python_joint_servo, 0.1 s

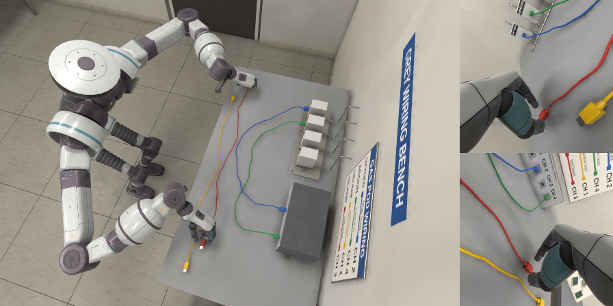R joints 92 65 -49 122 33 -96 27, 723 -427 38, 5 -57 -82, 100 4 3, 17, tips 22 32 153, 23 84 155, 9 54 93. L joints 105 70 -64 125 37 -97 38, 694 427 36, 1 55 -83, -100 -4 -3, 16, tips 22 -32 153, 23 -84 155, 8 -54 92. Torso joints 276. Base. Camera 927 -596 1321, -15 41 -90, 96 29 -2
right.servo_j([1.614, 1.132, -0.849, 2.129, 0.578, -1.679, 0.475])
right.gripper.move(0.017)
right.move_thumb(0.022, 0.032, 0.153)
right.move_index(0.023, 0.084, 0.155)
right.move_middle(0.009, 0.054, 0.093)
left.servo_j([1.828, 1.214, -1.121, 2.186, 0.640, -1.688, 0.663])
left.gripper.move(0.016)
left.move_thumb(0.022, -0.032, 0.153)
left.move_index(0.023, -0.084, 0.155)
left.move_middle(0.008, -0.054, 0.092)
torso.move(0.276)
base.move(0.000, 0.000, 0.000)

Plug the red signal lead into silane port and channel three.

right.servo_j([1.591, 1.133, -0.856, 2.130, 0.556, -1.664, 0.486])
right.gripper.move(0.015)
right.move_thumb(0.022, 0.034, 0.153)
right.move_index(0.023, 0.082, 0.155)
left.servo_j([1.809, 1.215, -1.128, 2.187, 0.622, -1.675, 0.674])
left.gripper.move(0.015)
left.move_thumb(0.022, -0.033, 0.153)
left.move_index(0.023, -0.082, 0.155)
